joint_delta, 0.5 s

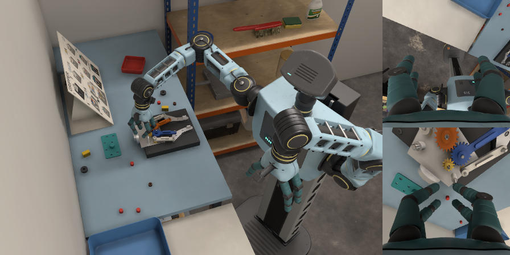R joints 66 102 -73 108 -85 73 73, 380 -495 112, 14 6 -99, -38 92 0, 23, tips 18 -20 131, 19 20 131, -19 19 131, -19 -19 131. L joints 162 15 -136 60 -26 115 -60, 412 166 532, 0 0 -100, 0 -100 0, 112, tips 19 66 131, 19 -66 131, -19 -66 131, -19 66 131. Torso joints 715. Base. Camera 927 424 1375, -43 -48 -76, -76 65 2

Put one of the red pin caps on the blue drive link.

R495389541403515595001501t500499500i500501500m500500500r500499500 B500500500
